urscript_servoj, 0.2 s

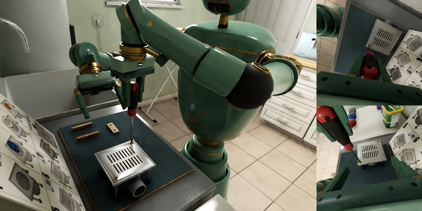R joints 74 27 -52 88 -106 85 114, 549 -13 180, 1 80 -60, 100 0 2, 110. L joints 106 17 -74 87 148 -139 -136, 500 61 237, 1 1 -100, 99 16 1, 33. Torso joints 282. Base. Camera 754 494 499, -55 -68 -48, -81 59 8
servoj([1.2959, 0.4736, -0.9036, 1.5417, -1.8471, 1.4768, 1.9975]) # right
rq_move(0) # right
servoj([1.8526, 0.3041, -1.2897, 1.5216, 2.5898, -2.4340, -2.3723]) # left
rq_move(179) # left
set_torso([0.282])
set_base([0.000, 0.000, 0.0000])

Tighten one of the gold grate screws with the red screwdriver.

servoj([1.2968, 0.4725, -0.9039, 1.5388, -1.8467, 1.4774, 1.9961]) # right
servoj([1.8621, 0.3104, -1.3108, 1.5250, 2.5787, -2.4023, -2.3097]) # left
rq_move(201) # left
set_base([0.000, 0.000, 0.0001])
